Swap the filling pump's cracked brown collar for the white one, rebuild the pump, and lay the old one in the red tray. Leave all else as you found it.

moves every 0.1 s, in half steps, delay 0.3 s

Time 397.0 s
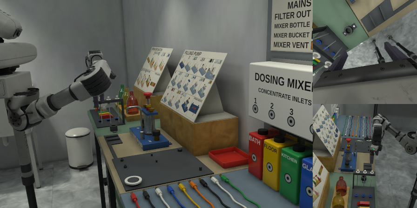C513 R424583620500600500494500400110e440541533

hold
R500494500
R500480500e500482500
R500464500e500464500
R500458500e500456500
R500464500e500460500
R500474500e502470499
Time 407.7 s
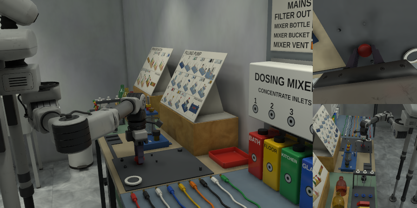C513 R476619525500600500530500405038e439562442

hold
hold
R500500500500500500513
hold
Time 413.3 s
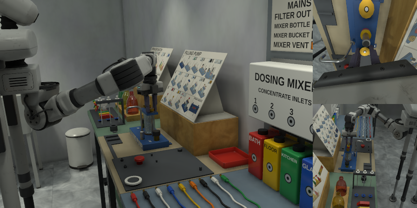C513 R489586585500600500584500554026e472531497

hold
R500498500500454500500
R500498500500408500500
R500498500500390500500
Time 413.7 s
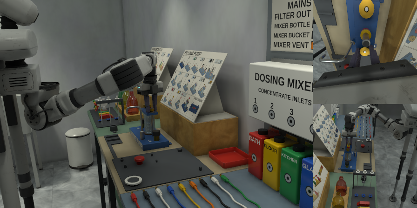C513 R489586585500600500584500554026e473531497

R500498500500388500500
R500498500500388500500
R500498500500388500500e512536504
R500498500500388500500
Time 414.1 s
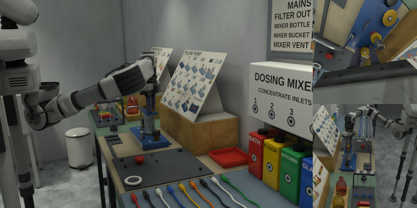C513 R489586585500600500535500593025e474536497

R500498500500390500500e503508503
R500498500500390500500e499492503
R500498500500388500500
R500498500500388500500e500502500
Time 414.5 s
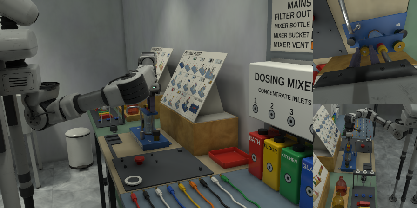C513 R489586585500600500455500589025e477543498

R500498500500390500500e498492501
R500498500500390500500
R500498500500388500500e500500500
R500498500500388500500e498492501
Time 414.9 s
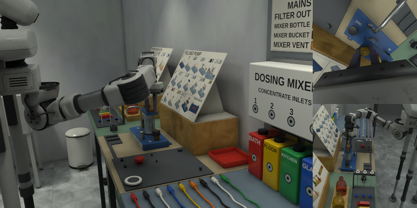C513 R489586585500600500404500527025e477543498

R500498500500390500500
R500498500500390500500e500500500
R500498500500388500500e498494501
R500498500500388500500
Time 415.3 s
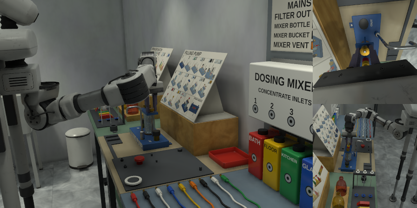C513 R489586585500600500415500447025e477542497

R500498500500390500500e500500500
R500498500500390500500e497490497
R500498500500388500500
R500498500500388500500e500500500
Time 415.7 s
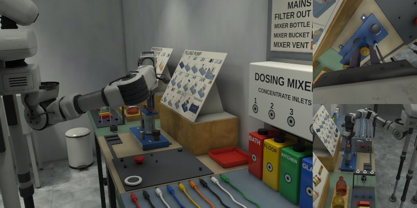C513 R489586585500600500482500402025e477544498

R500498500500390500500e497490499
R500498500500390500500
R500498500500396500511
R500498500500434500500
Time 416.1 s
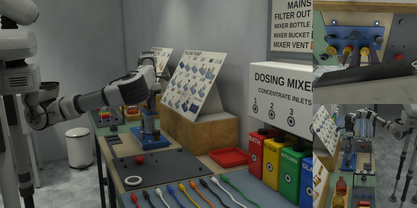C513 R489586585500600500561500421025e477543498

hold
hold
R500498500500500500500
hold
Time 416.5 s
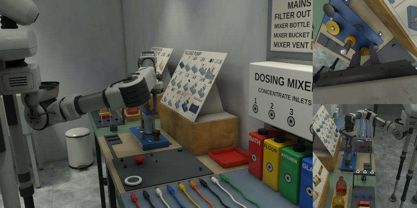C513 R489586585500600500595500469025e478546498

hold
hold
R500500500500550500500
R500500500500598500500
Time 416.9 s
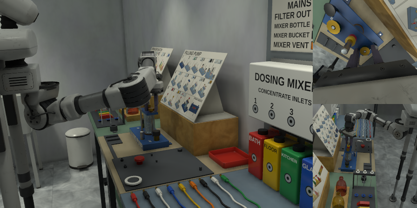C513 R489586585500600500595500469036e478546498

R500500500500616500500
R500502500500618500500
R500500500500620500500e486460497
R500500500500618500500
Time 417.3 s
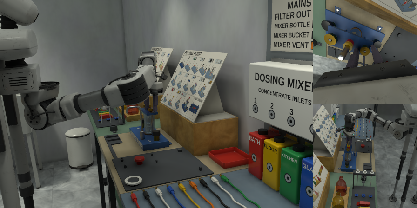C513 R489586585500600500571500430036e477543498

R500500500500618500500
R500500500500618500500e497492499
R502500499500618500500
R500500500500618500500e499502498
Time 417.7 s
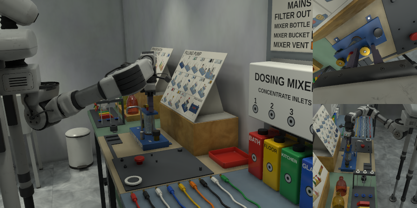C513 R489586585500600500491500400036e474535497

R499500498500618500500e501506496
R500500500500618500500e499500498
R500500500500620500500e500500500
R498500501499618498500e498494501
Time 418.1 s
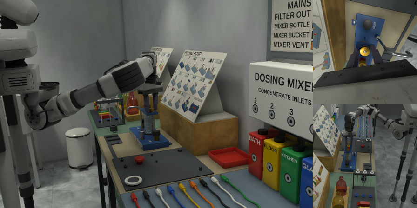C513 R489586585500600500417500444036e474533497

R500500500499618498500e502504499
R500500500500618500500
R500500500500618500500e502506499
R500498500500618500500e500502500
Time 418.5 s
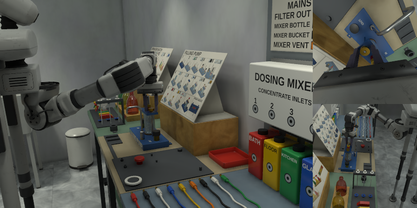C513 R489586585500600499404500529036e473533497

R501500502500618500500e500500500
R500500500500618500500e500500500
R500500500500618500500e498494501
R500500500500620500500e500500500
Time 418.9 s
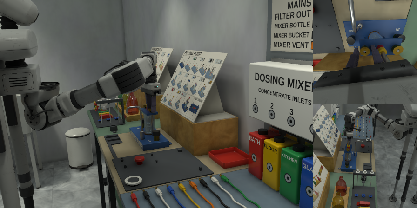C513 R489586585500600500462500593036e473533497

R500500500499620498500e501500502
R500500500500618500500e503506501
R500500500500618500500e500500500
R500500500500610500464
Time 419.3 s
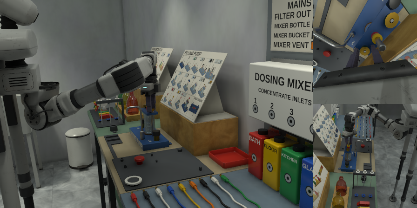C513 R489586585500600500548500588036e473533497

R500500500498566501500
R500500500500514500500
R500500500500452500500
R500500500500406500500
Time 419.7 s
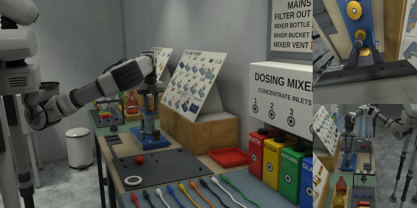C513 R489586585500600500597500525035e473532497

R500500500500386500500
R500500500500382500500
R500500500500380500500
R500500500500382500500
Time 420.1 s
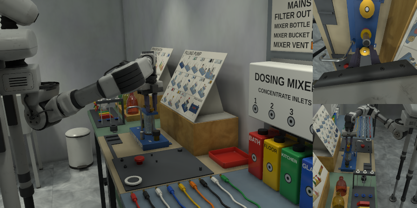C513 R489586585500600500577500563026e474534497

R500500500500382500500e512538504
R500500500500382500500e505516502
R500500500500382500500e500500500
R500500500498382501500
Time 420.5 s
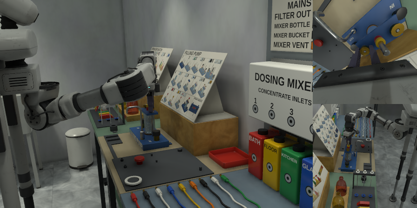C513 R489586585500600500500500600026e476540497

R500500500498382501500e498492501
R500500500500382500500
R500500500500382500500e502506499
R500500500500382500500e497492499
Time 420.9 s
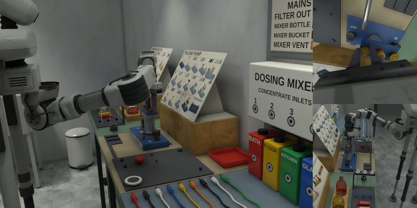C513 R489585585500600500423500563026e477544498

R500500500500382500500
R500500500500382500500e501504504
R500500500500382500500e497494499
R500500500500382500500
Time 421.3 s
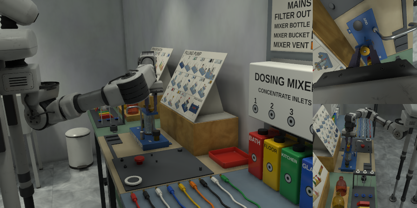C513 R489585585500600500402500481026e477542498

R500500500500382500500e501500502
R500500500500382500500e497490499
R500500500500382500500
R500500500498382501500e501502502
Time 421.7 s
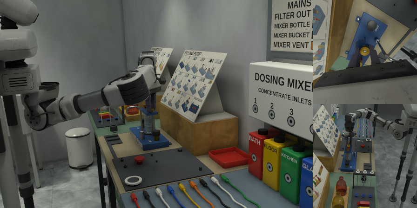C513 R489585585500600500453500412026e477543498

R500500500500382500500e498494501
R500500500500382500500
R500500500500382500500
R500500500500390500510
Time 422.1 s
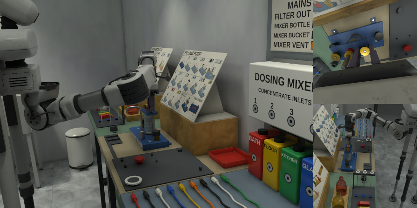C513 R489585585500600500538500408026e477543498

R500500500500430500500
R500500500500474500500
hold
hold
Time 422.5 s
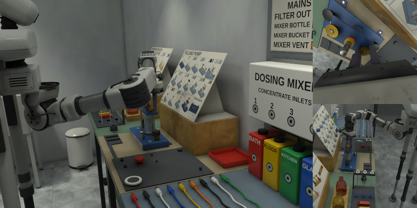C513 R489585585500600500593500464026e478547498

hold
R500500500500550500500
R500500500500598500500
R500500500500618500500
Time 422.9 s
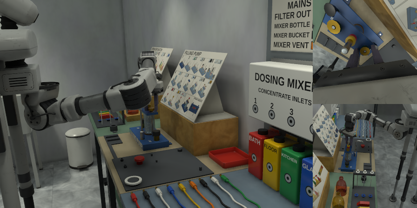C513 R489585585500600500595500469036e478547498

R500500500500618500500
R500500500500618500500
R500500500500618500500
R500500500500618500500
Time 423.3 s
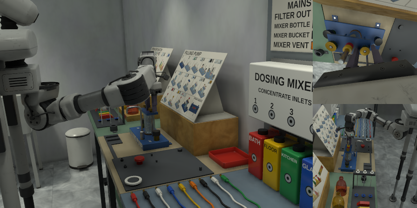C513 R489585585500600500554500416036e477543498

R500500500500618500500e486460497
R500500500500620500500e490474495
R500500500502620499500e497494497
R500500500500618500500e497494499
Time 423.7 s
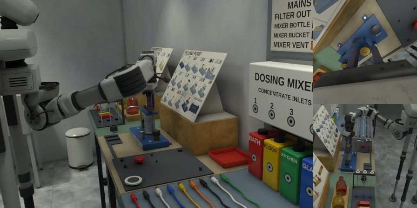C513 R489585585500600499469499405036e475537497

R500500500500618500500e500502500
R500500500500618500500e500502500
R500500500500618500500e504510499
R500500500499618498500
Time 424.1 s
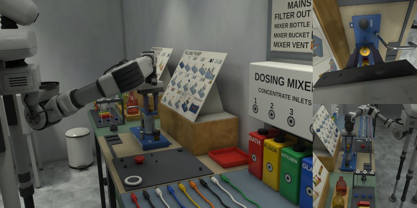C513 R489585585500600500407499464036e473533497

R500500500499618498500e503504501
R500500500500618500500
R500500500500618500500e501502502
R500500500500618500500e500502500
